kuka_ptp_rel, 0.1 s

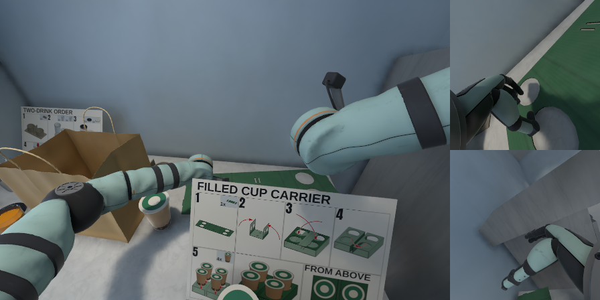R joints 154 52 -132 119 111 -127 -101, 557 -251 395, 94 -25 -22, -26 -97 0, 81, tips 13 -11 103, 18 89 104, 3 89 105. L joints 88 35 -82 66 69 -68 90, 693 112 30, 1 0 -100, -99 -12 -1, 25, tips 13 -13 90, 13 -66 91, 5 -36 63. Torso joints 175. Base. Head 4 22. Camera 203 6 548, 82 6 -57, 7 -100 -2

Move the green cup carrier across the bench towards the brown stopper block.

L: PTP_REL {A1 -0.43, A2 -0.46, A3 -0.08, A4 -0.68, A5 -0.54, A6 0.58, A7 -0.16}
L: GRIP(25.7)
